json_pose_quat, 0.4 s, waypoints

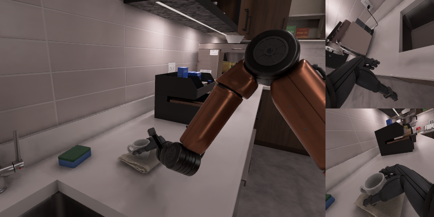R 307 -648 63, 68 -62 -39, -66 -75 5, 78, tips 13 -6 104, 17 84 105, 3 84 106, -11 85 102. L 537 51 109, 0 0 -100, -100 0 0, 81, tips 13 10 103, 18 -89 104, 3 -89 105, -11 -90 102. Camera 417 -61 372, -28 -92 -28, -96 28 3
{"right": {"position": [0.307, -0.648, 0.063], "rotation": [0.212, 0.786, -0.281, 0.508], "gripper": 0.078, "thumb": [0.013, -0.006, 0.104], "index": [0.017, 0.084, 0.105], "middle": [0.003, 0.084, 0.106], "ring": [-0.011, 0.085, 0.102]}, "left": {"position": [0.537, 0.051, 0.109], "rotation": [0.000, 0.707, -0.707, 0.000], "gripper": 0.081, "thumb": [0.013, 0.010, 0.103], "index": [0.018, -0.089, 0.104], "middle": [0.003, -0.089, 0.105], "ring": [-0.011, -0.090, 0.102]}}

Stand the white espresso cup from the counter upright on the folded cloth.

{"right": {"position": [0.309, -0.649, 0.064], "rotation": [0.212, 0.797, -0.280, 0.491], "gripper": 0.075, "thumb": [0.013, -0.003, 0.104], "index": [0.017, 0.081, 0.105], "middle": [0.003, 0.082, 0.106], "ring": [-0.011, 0.083, 0.102]}}
